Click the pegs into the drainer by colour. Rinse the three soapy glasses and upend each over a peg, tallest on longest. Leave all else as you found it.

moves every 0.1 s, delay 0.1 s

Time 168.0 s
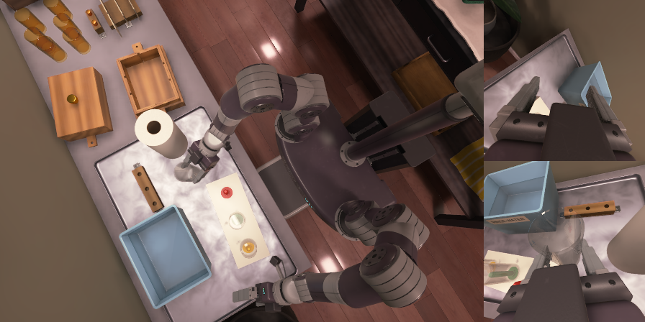C581 R450743273446567448438511578060e508643310 L501733173429562467429437533094e569638216

R476461470501513495500 L493499506501504501500
R478463467501514495500 L492499506501504502500
R481469463501514495500 L491499506500504502500
R483476458500513494500 L491499507500505502500
R485485453498512493500 L491499507500505502500
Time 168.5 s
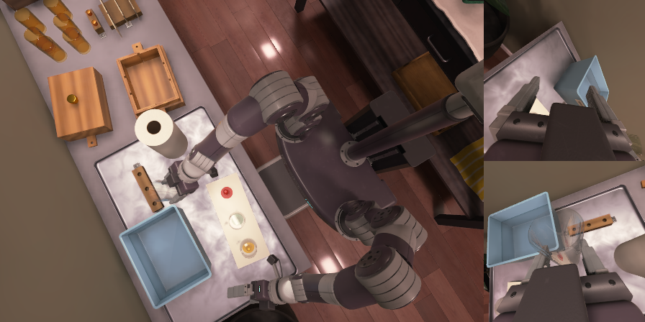C581 R438725255443574464461514591060e516636302 L496733176426561472433435537094e567639215

R487493450496512492500 L490499507501505502500
R488503449495512491500 L490499507501505502500
R489512451494511489500 L490497507501505502500
R491523454493510488500 L490497507500505503500
R492533459493509488500 L489497508500505503500
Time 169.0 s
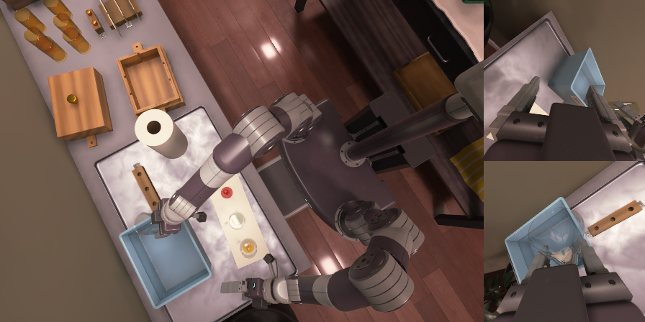C581 R431726228450581470485526595060e508642286 L491733179421558479439433542094e564640213

R495541464494509487500 L489497508501505503500
R499545468494509486500 L489496508501505503500
R500549474494510486500 L489496507501505504500
R500551480494510486500 L490496507500505504500
R499550488495510487500 L491496507500505504500
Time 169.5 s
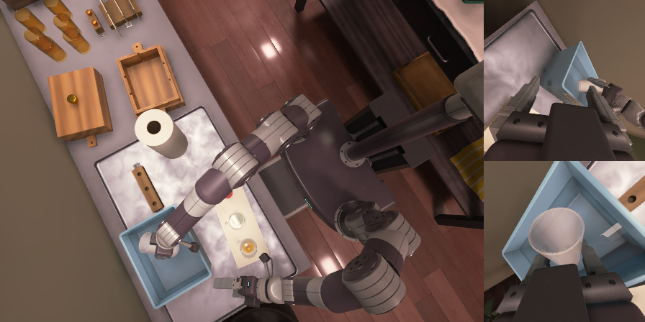C581 R430748210466589469510536593060e495662271 L484731182417554487447429546094e562641212

R499545495495509488500 L491496506501505504500
R499533499496507491500 L493496505501503503500
R500521501497506493500 L495496504500502502500
R500511502497507493500 L495496504500503503500
R501506501495508491500 L493496505501504504500
